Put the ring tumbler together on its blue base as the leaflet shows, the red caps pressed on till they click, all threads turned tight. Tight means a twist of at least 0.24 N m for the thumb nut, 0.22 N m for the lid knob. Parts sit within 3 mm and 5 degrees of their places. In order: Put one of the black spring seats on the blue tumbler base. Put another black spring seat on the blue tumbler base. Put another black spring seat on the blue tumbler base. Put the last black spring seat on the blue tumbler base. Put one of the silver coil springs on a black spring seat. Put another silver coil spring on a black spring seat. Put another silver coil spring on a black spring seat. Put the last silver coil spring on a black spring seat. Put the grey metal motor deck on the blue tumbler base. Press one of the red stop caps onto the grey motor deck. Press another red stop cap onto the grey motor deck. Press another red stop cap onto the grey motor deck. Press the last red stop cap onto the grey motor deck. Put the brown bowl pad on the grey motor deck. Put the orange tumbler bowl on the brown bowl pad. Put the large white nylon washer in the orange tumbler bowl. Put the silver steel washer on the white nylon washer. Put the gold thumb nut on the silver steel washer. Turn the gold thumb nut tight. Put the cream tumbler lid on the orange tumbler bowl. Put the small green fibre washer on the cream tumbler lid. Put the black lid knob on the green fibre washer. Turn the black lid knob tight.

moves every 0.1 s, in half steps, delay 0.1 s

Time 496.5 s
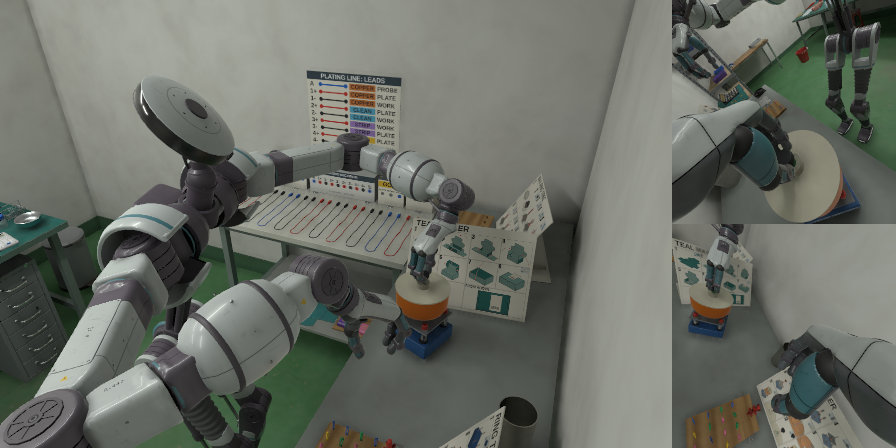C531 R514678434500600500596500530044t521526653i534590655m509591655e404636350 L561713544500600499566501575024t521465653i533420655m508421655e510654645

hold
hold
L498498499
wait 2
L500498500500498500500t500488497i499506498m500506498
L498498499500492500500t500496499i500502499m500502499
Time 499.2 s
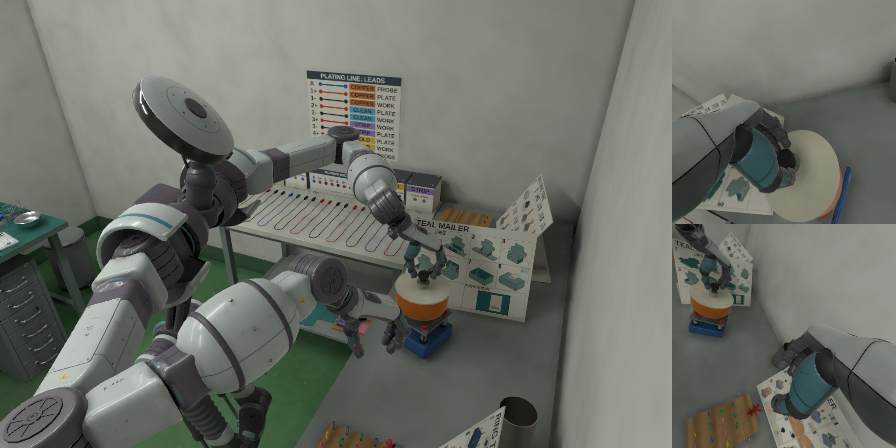C531 R514678434500600499596500530044t521526653i534590655m509591655e404636350 L560712544499600497403498474035t521470653i534414654m509414655e508653648

L498500499506462499500
L499498502
hold
hold
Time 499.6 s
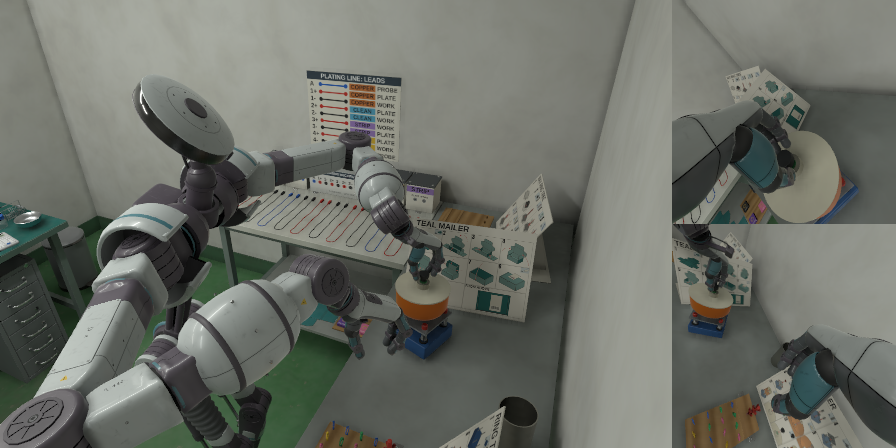C531 R514678434500600500595500530044t521526653i534590655m509591655e404636350 L560712544500600499414499450035t521470653i534414654m509414655e512653643

hold
L501502498
L501502498
hold
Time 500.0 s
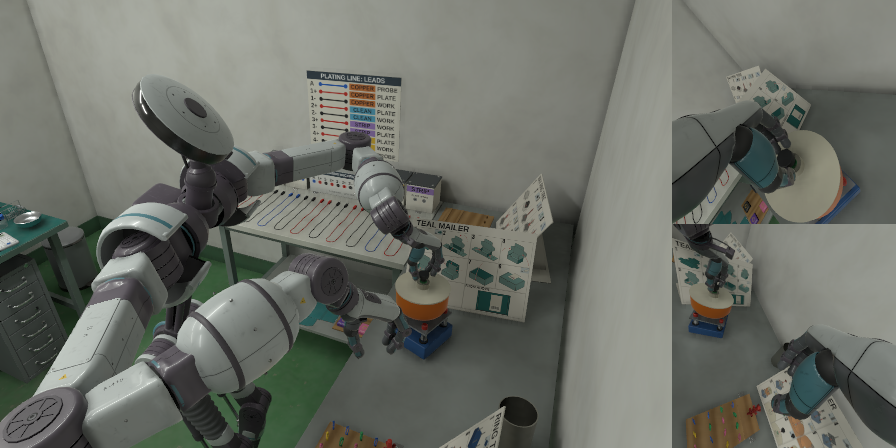C531 R514678434500600500596500530044t521526653i534590655m509591655e404636350 L560713544500600499413499450035t521470653i534414654m509414655e512653643

hold
L500502500500502500500t500499500m500501500
L500502500500504500500t500496500i500504500m500505500
L500502500500506500500t500495500
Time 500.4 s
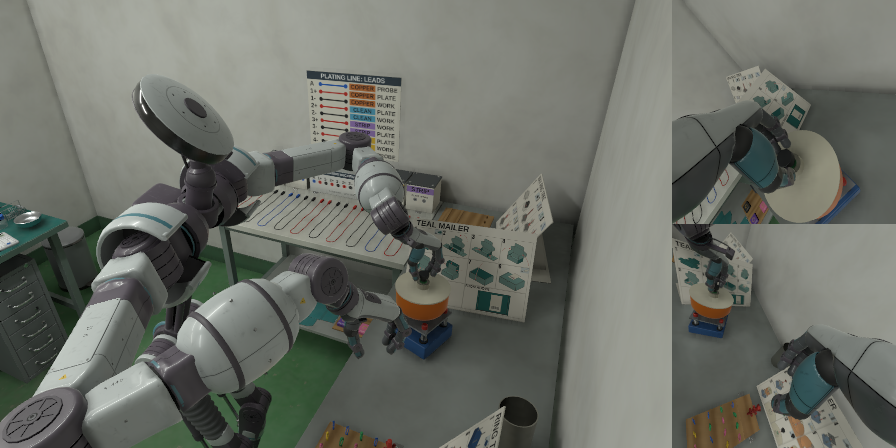C531 R514678434500600500595500530044t521526653i534590655m509591655e404636350 L560713544500600499413499451034t521469653i534414654m509415655e512653643

L500500500500508500500t500495500i500504500m500506500
L500500500500510500500t500501500i500504500m500501500
L502500501500512500500t500499499i500499500m500501499
L500500500500520500500t501487496i499505498m499507497
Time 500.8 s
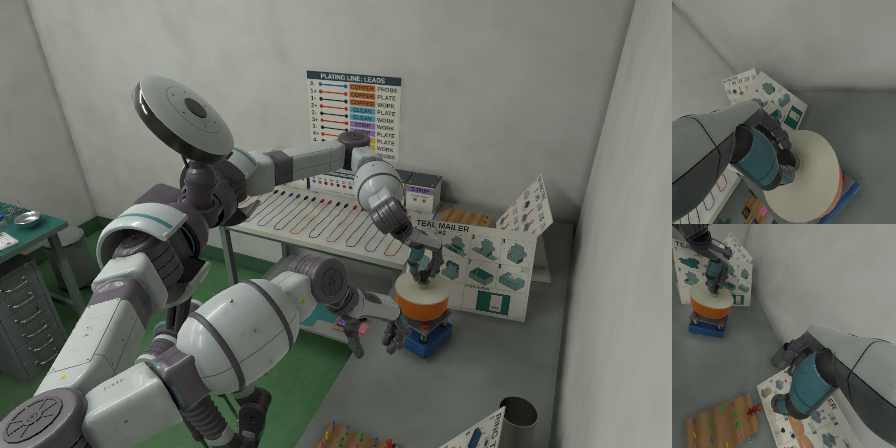C531 R514678434500600500595500530044t521526653i534590655m509591655e404636350 L560713544500600500410499456028t522467654i534419655m509419655e510653645

L500500500500534500500t502474492i498510497m499512495
L500498500500562500500t503466489i498515496m499516494
L501498503497586501500t503466488i498515495e435486575
L501498503497598501500t503467488
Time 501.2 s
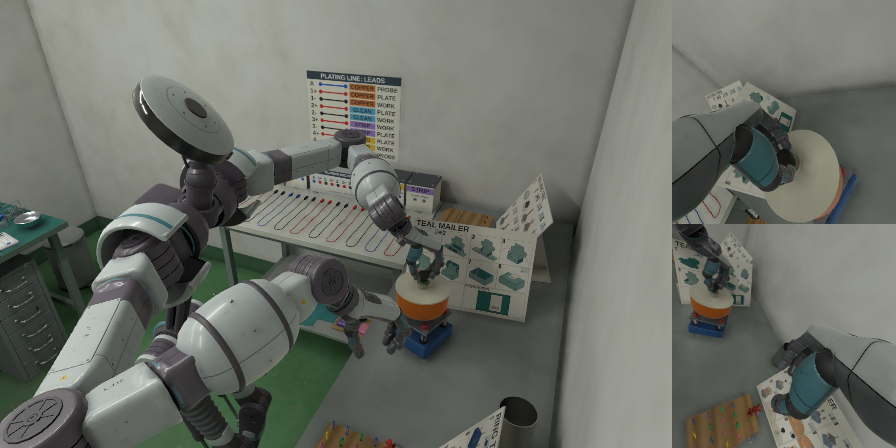C531 R514678434500600500595500530044t521526653i534590655m509591655e404636350 L560713544499600501401499487023t522464653i533420654m508421654e503651654

L501498503497598501500t502471490i498513496m500514494
L502498501497592501500t501473491m500513495e446490551
L502498501496582500500t500475492i498512497e461480535
L502498501494576501500t500476492i499511497m500512495
